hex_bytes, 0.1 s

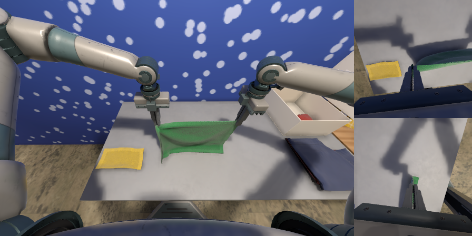R 295 442 359, 0 100 -1, 1 -1 -100, 4. L -95 442 354, 0 100 -1, 100 0 1, 4. Base. Head 0 49. Camera 690, 0 75 66, 100 0 0

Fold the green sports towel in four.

7FD790872800800800F5287780086D800800800FFF800800800800800
